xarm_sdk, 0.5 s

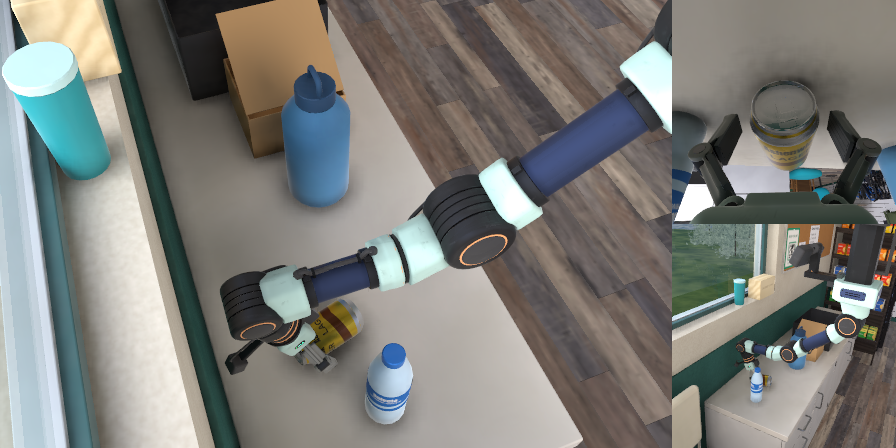R 480 -49 31, -36 -9 -93, 25 -97 0, 93. Camera 597 378 992, -20 -54 -82, -94 35 0
arm.set_servo_cartesian([480.0, -49.4, 31.1, 180.0, 22.1, 14.3])
arm.set_gripper_position(823)

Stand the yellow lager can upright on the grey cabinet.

arm.set_servo_cartesian([479.3, -49.8, 26.4, 179.7, 24.1, 14.2])
arm.set_gripper_position(207)
